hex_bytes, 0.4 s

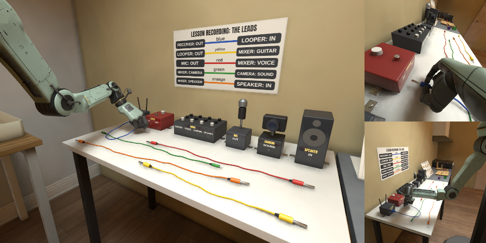R -236 352 1022, 16 93 32, 77 9 -63, 0, tips 22 48 128, 25 75 130, 8 54 76, -14 52 67. Base. Camera 375, 0 30 96, 100 1 0

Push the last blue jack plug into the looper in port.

802803812800800800FFF7E979C83F7E585A8338008037EC8007FF7F3800800800
